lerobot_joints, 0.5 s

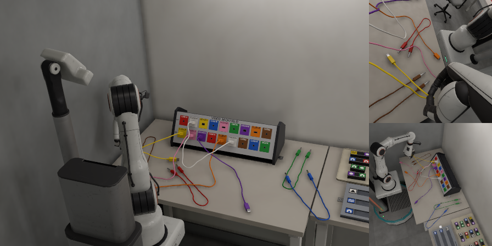R joints -34 5 108 -26 95 143, 434 249 98, 26 33 -91, -71 -57 -41, 0, tips 25 56 155, 27 74 157, 9 64 89, -14 61 80, -31 59 72. Torso joints 362. Base. Camera -1021 -693 1178, 79 36 -50, 38 -92 -7
{"j1.pos": -33.5, "j2.pos": 5.3, "j3.pos": 108.3, "j4.pos": -25.6, "j5.pos": 95.1, "j6.pos": 142.6, "grip.pos": 0, "thumb_x.pos": 25.4, "thumb_y.pos": 56.3, "thumb_z.pos": 154.5, "index_x.pos": 26.6, "index_y.pos": 73.5, "index_z.pos": 156.7, "middle_x.pos": 9.2, "middle_y.pos": 64.1, "middle_z.pos": 89.0, "ring_x.pos": -14.2, "ring_y.pos": 60.8, "ring_z.pos": 79.5, "little_x.pos": -30.9, "little_y.pos": 59.0, "little_z.pos": 72.3, "t1.pos": 362.1, "forward.pos": 0.0, "left.pos": 0.0, "turn_left.pos": 0.0}

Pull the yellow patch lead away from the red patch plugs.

{"j1.pos": -34.0, "j2.pos": 8.9, "j3.pos": 111.3, "j4.pos": -18.2, "j5.pos": 86.8, "j6.pos": 142.1, "grip.pos": 0, "thumb_x.pos": 25.7, "thumb_y.pos": 66.4, "thumb_z.pos": 149.3, "index_x.pos": 28.3, "index_y.pos": 62.8, "index_z.pos": 150.5, "middle_x.pos": 9.2, "middle_y.pos": 63.5, "middle_z.pos": 89.7, "ring_x.pos": -14.8, "ring_y.pos": 60.7, "ring_z.pos": 79.3, "little_x.pos": -30.1, "little_y.pos": 58.7, "little_z.pos": 73.0, "t1.pos": 362.2, "forward.pos": 0.2, "left.pos": 0.0, "turn_left.pos": 0.0}
